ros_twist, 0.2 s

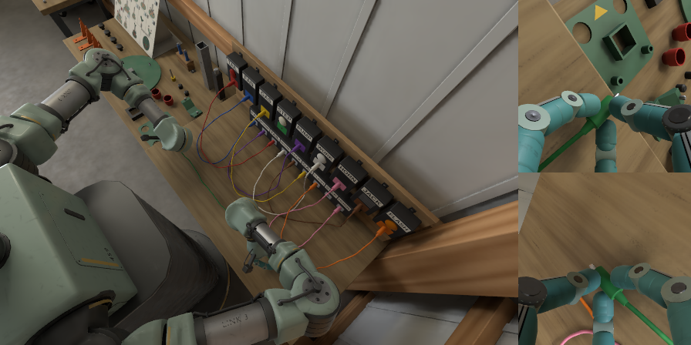R 389 -282 44, 0 -64 -77, 0 77 -64, 12, tips 0 -13 145, 14 7 146, -13 6 146. L 392 333 45, 3 64 -77, 4 77 64, 12, tips 0 13 145, 13 -6 146, -14 -7 146. Base. Camera 298 -285 894, 28 30 -91, 76 -65 2

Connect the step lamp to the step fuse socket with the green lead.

right_twist: {linear: {x: 0.103, y: 0.009, z: 0.124}, angular: {x: -0.02, y: -0.04, z: 0.57}}
right_gripper: {position: 0.000}
right_thumb: {thumb_x: 0.000, thumb_y: 0.005, thumb_z: -0.001}
right_index: {index_x: -0.006, index_y: -0.006, index_z: -0.006}
right_middle: {middle_x: 0.006, middle_y: -0.005, middle_z: -0.005}
left_twist: {linear: {x: 0.102, y: -0.091, z: 0.118}, angular: {x: 0.04, y: -0.01, z: -0.52}}
left_gripper: {position: 0.000}
left_thumb: {thumb_x: 0.000, thumb_y: -0.008, thumb_z: -0.004}
left_index: {index_x: -0.008, index_y: 0.005, index_z: -0.004}
left_middle: {middle_x: 0.005, middle_y: 0.004, middle_z: -0.005}
cmd_vel: {linear: {x: 0.000, y: 0.000}, angular: {z: 0.00}}
